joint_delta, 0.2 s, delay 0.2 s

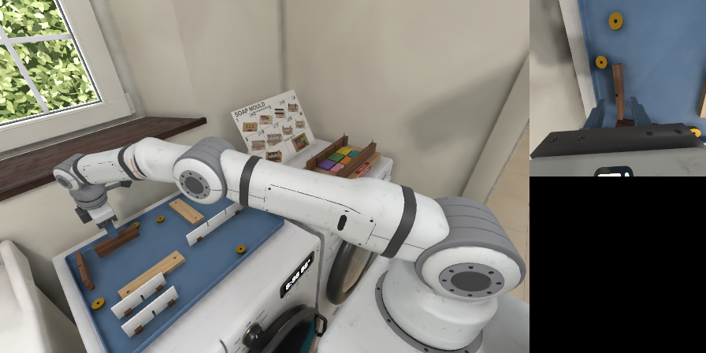R joints -26 73 31 -6 65 116, 796 330 936, 22 1 -98, -98 -3 -22, 44. Torso joints 559. Base. Camera 78 351 1424, 61 -57 -54, -71 -70 -7

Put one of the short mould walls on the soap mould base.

R502498521500480500500 B500500500
